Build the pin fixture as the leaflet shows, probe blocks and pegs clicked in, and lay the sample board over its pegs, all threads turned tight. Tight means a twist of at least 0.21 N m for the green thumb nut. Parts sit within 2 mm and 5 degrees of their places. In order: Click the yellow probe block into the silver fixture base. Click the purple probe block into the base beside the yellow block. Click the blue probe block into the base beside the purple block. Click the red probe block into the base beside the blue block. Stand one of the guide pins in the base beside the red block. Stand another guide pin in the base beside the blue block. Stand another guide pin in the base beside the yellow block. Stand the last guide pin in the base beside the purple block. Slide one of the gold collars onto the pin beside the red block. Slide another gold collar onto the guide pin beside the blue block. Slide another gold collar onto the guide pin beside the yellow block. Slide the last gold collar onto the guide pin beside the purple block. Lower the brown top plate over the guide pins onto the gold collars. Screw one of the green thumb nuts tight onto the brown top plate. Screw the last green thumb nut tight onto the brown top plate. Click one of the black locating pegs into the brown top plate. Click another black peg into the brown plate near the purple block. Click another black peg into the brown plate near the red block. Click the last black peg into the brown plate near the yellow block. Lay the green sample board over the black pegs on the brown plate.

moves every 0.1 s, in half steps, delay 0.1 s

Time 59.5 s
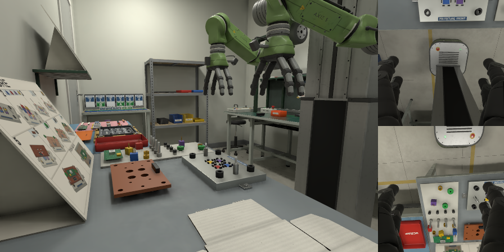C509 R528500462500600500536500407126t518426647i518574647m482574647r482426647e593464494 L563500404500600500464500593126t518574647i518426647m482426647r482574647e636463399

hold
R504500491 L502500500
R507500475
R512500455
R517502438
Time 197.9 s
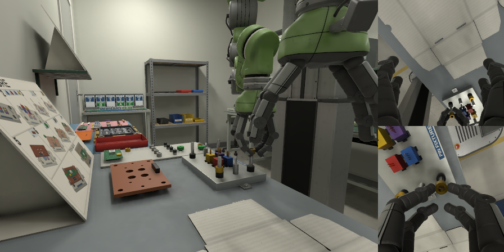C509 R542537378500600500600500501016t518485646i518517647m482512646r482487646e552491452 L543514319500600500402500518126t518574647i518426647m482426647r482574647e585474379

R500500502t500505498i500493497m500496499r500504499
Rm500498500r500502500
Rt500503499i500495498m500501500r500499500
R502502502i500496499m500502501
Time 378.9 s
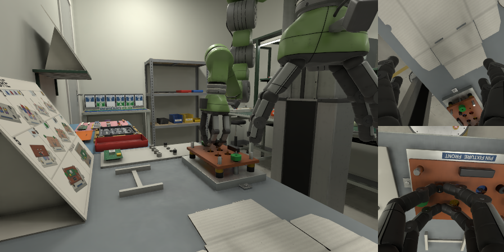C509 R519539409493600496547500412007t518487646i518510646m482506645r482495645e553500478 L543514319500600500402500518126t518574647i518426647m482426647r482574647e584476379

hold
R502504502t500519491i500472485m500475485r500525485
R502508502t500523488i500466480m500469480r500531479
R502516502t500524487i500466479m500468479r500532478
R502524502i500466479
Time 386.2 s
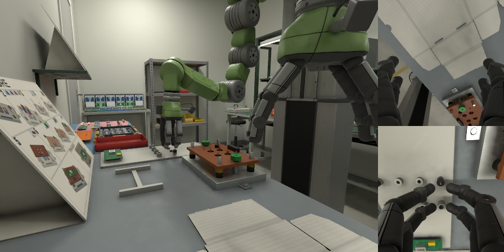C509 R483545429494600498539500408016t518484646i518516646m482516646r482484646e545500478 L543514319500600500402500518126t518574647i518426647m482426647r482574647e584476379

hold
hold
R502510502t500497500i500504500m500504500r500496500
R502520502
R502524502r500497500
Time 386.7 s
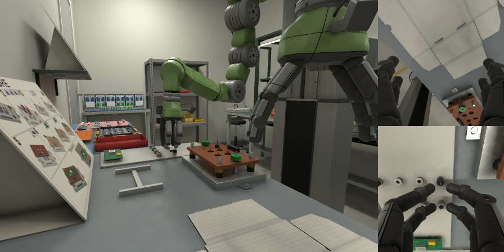C509 R483545429493600498539500408017t518483646i518517646m482516646r482483646e546500478 L543514319500600500402500518126t518574647i518426647m482426647r482574647e584476379

R502520502
R502512502
hold
hold
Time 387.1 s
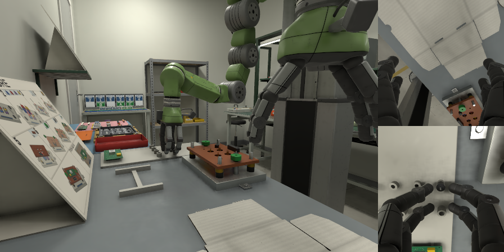C509 R483550429493600498539500408023t518481646i518520646m482520646r482481647e546500479 L543514319500600500402500518126t518574647i518426647m482426647r482574647e584476379

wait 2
R502500500t500504500i500496500m500495500r500505500
hold
Rt500504500i500496500m500495500r500505500
Rt500504500i500496500m500495500r500505500
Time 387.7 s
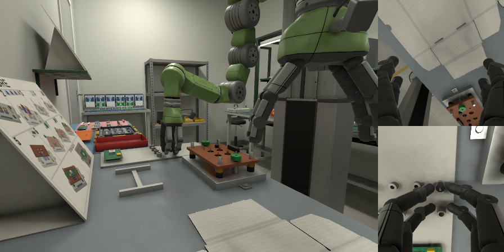C509 R483550429493600498539500408016t518484646i518517646m482516647r482484647e546500479 L543514319500600500402500518126t518574647i518426647m482426647r482574647e584476379

Rt500504500i500496500m500495500r500505500
Rt500504500i500496500m500495500r500505500
Rt500499500i500501500m500495500r500505500
Ri500501500m500495500r500505500
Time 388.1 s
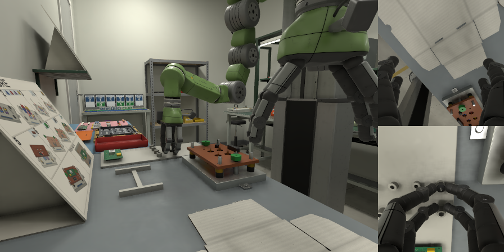C509 R483550429493600498539500408011t518487647i518514647m482511647r482489647e546500479 L543514319500600500402500518126t518574647i518426647m482426647r482574647e584476379

Rm500495500r500505500
Rt500504499i500494498m500496498r500504498
Rt500511496i500485494m500487493r500513493
Rt500517493i500477490m500479488r500521488
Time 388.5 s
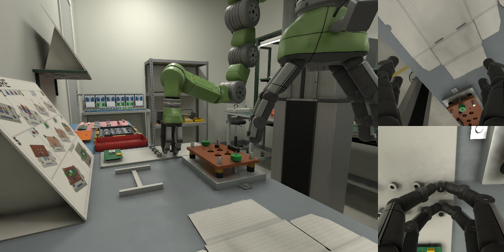C509 R483550429493600498539500408012t518486646i518514646m482507647r482493647e546500479 L543514319500600500402500518126t518574647i518426647m482426647r482574647e584476379

R502494502t500517492i500476488m500478487r500522487
R502482502
R502470500
R502460498
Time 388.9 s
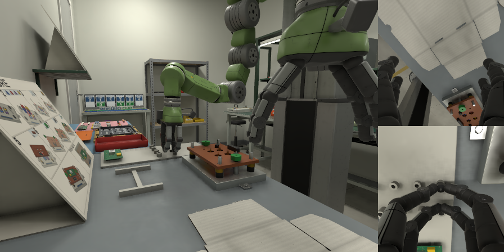C509 R483548429493600498539500408008t518488646i518512646m482505645r482495645e546500479 L543514319500600500402500518126t518574647i518426647m482426647r482574647e584476379

R508448490
R520436474
R534438456500516498500
R545456445500544498500
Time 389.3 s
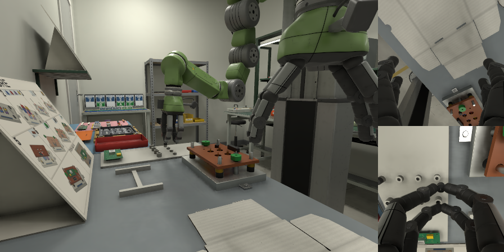C509 R485538427493600497539500408008t518488646i518512646m482505645r482495645e545498477 L543514319500600500402500518126t518574647i518426647m482426647r482574647e584476379

R556476433500562500500
R565490422500564500500
R570494415498560500500
R573496414498558498500
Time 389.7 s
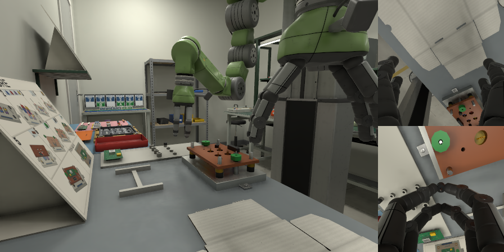C509 R496532413492600500503501400008t518488646i518512646m482505645r482495645e544497470 L543514319500600500402500518126t518574647i518426647m482426647r482574647e584476379

R572496418498560498500
R569498423498564500500
R560502432498556500500
R552510442498540500500
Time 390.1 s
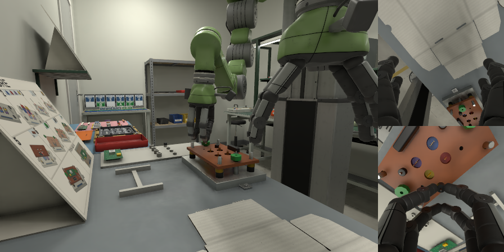C509 R510532396493600504461501408008t518488646i518512646m482505645r482495645e545495459 L543514319500600500402500518126t518574647i518426647m482426647r482574647e584476379

R538518457498522500500
R522526476
R508524492
hold
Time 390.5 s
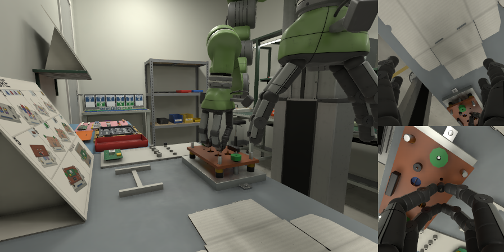C509 R518535386494600505443500418008t518488646i518512646m482505645r482495645e546495453 L543514319500600500402500518126t518574647i518426647m482426647r482574647e584476379

hold
R502498502498500500500
hold
hold
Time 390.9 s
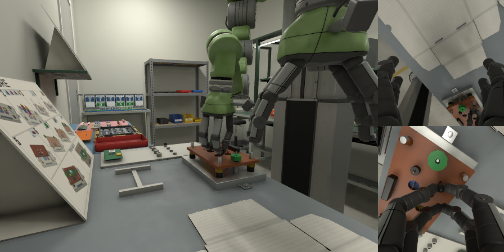C509 R518537385494600504443500417008t518488646i518512646m482505645r482495645e546495453 L543514319500600500402500518126t518574647i518426647m482426647r482574647e584476379

hold
R499500504
R499502506
R499508506
R499514504
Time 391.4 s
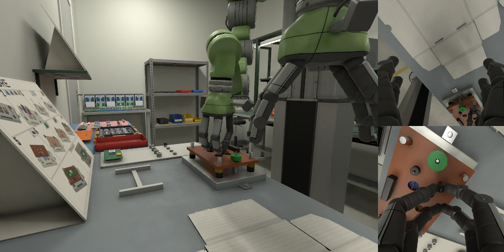C509 R518537386494600504444500417008t518488646i518512646m482505645r482495645e546495454 L543514319500600500402500518126t518574647i518426647m482426647r482574647e584476379

R502510502
hold
hold
hold
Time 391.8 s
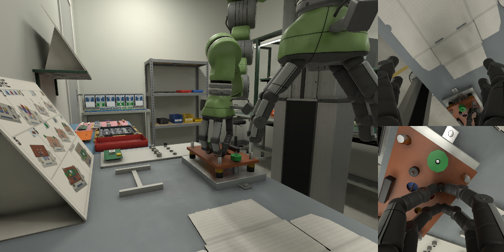C509 R518539386494600504444500417008t518488646i518512646m482505645r482495645e546496454 L543514319500600500402500518126t518574647i518426647m482426647r482574647e584476379

R500504502t500523488i500469483m500471481r500529481
R502508502t500524487i500467481m500469479r500531479
R502516502t500525486r500532478
R502524502500500500500m500469479
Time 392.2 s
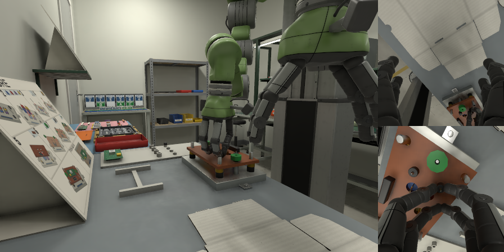C509 R518539385494600504443500418007t518489646i518511645m482505645r482495645e546496454 L543514319500600500402500518126t518574647i518426647m482426647r482574647e584476379

R499522504
R499518506t500524487i500466480
hold
hold
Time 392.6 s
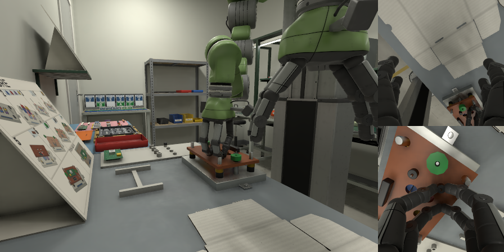C509 R519541385495600502444499417007t518489645i518512645m482505645r482495645e546496454 L543514319500600500402500518126t518574647i518426647m482426647r482574647e584476379

R499510506
R499504506
R499498504
R499496504
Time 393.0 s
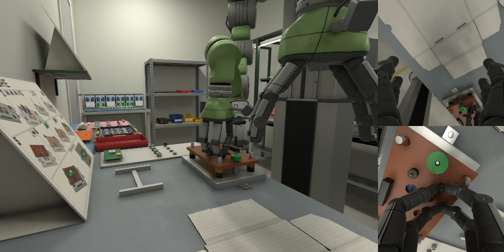C509 R518540385495600503444500417007t518489645i518512645m482505645r482495645e546496454 L543514319500600500402500518126t518574647i518426647m482426647r482574647e584476379

R501496504
R501496504
hold
hold
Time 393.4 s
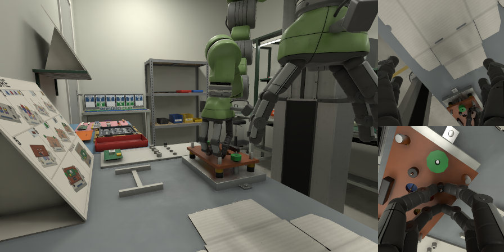C509 R518540386494600504444500417007t518489645i518512646m482505645r482495645e546496454 L543514319500600500402500518126t518574647i518426647m482426647r482574647e584476379

Rt500513495i500481492m500483491r500517491
Rt499500500i500499500m500499500r500501500
Rt500499500i500501500m500501500r500499500
Rt500499500i500501500m500501500r500499500
Rt500499499i500501499m500501499r500499499
Rt500499499i500501499m500501499r500499499
Rt500499499
hold
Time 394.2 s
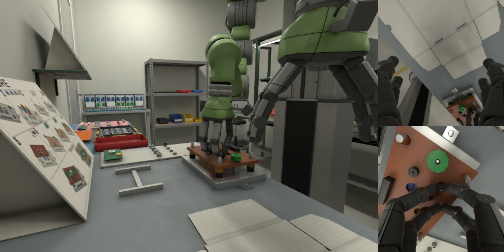C509 R518540386494600504443500418013t518486645i518515646m482508645r482492645e546496454 L543514319500600500402500518126t518574647i518426647m482426647r482574647e584476379

R502496502t500501500
R502494502m500502500r500498500
R502494502m500503501r500497501
Rt500500501i500499501m500505501r500494501
Rt501499501i500500501m500505501
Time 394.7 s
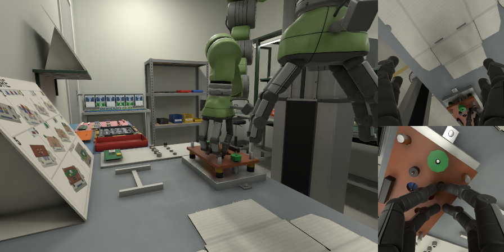C509 R518539386494600504444500417013t518487645i518515646m482509645r482491645e546496454 L543514319500600500402500518126t518574647i518426647m482426647r482574647e584476379

Rm500504501r500496501
Rt500499500
Rt500504500i500495500m500496500r500504500
Rm500496500r500504500
Ri500498500m500495500r500505500
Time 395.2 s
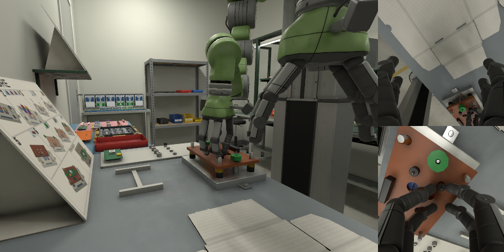C509 R518539386494600504443500417011t518487646i518514647m482513646r482488646e546496454 L543514319500600500402500518126t518574647i518426647m482426647r482574647e584476379

Rt500499500i500500499m500496500r500504500
Rm500496500r500505500
Rm500495500r500505500
Rt500502500i500498500m500499500r500501500
